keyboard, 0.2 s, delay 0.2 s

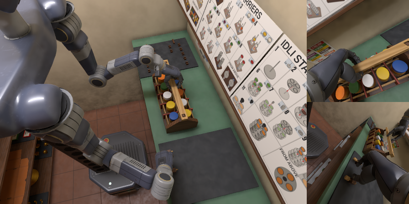R 2 877 202, 25 97 5, -20 0 98, 15, tips 15 25 125, 16 68 126, 6 43 74, -10 40 66, -21 39 59. L 58 780 575, 5 98 -20, -98 1 -21, 25, tips 15 -27 124, 24 -67 125, 6 -67 125, -10 -43 56, -22 -42 51. Base. Camera 944, -5 85 52, 100 6 0

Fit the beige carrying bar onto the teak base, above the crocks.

R> x1 L> f9 x15
